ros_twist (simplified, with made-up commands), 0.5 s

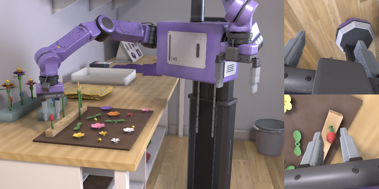R 671 -216 80, 0 0 -100, 87 -50 0, 33. L 456 402 254, 0 0 -100, 0 -100 0, 94. Base. Camera 1353 845 484, -72 -64 -26, -67 74 0

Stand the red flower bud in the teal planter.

right_twist: {linear: {x: -0.002, y: 0.000, z: -0.008}, angular: {x: 0.00, y: 0.00, z: 0.00}}
right_gripper: {position: 0.015}
left_twist: {linear: {x: 0.000, y: 0.000, z: 0.000}, angular: {x: 0.00, y: 0.00, z: 0.00}}
left_gripper: {position: 0.094}
cmd_vel: {linear: {x: 0.000, y: 0.000}, angular: {z: 0.000}}
